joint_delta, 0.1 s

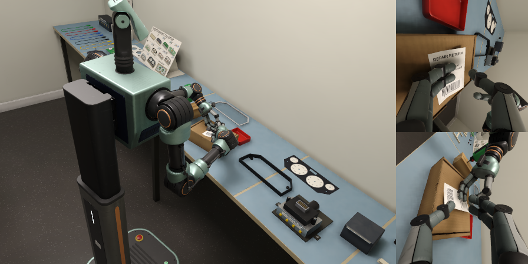R joints -2 3 105 57 -64 -35, 529 -78 969, 54 74 -41, 57 5 82, 24, tips 0 -21 146, 12 20 147, -12 20 147. L joints 43 -7 41 48 -85 87, 608 -24 932, -4 -80 -59, -4 -59 80, 24, tips 0 21 146, 12 -20 147, -12 -20 147. Torso joints 795. Base. Camera -579 -884 1924, 63 52 -58, 67 -74 6

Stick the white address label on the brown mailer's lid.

R507510509485488585501t500500500i500501500m500502500 L490514512513489496507t500500500i500492501m500495501 B500500500
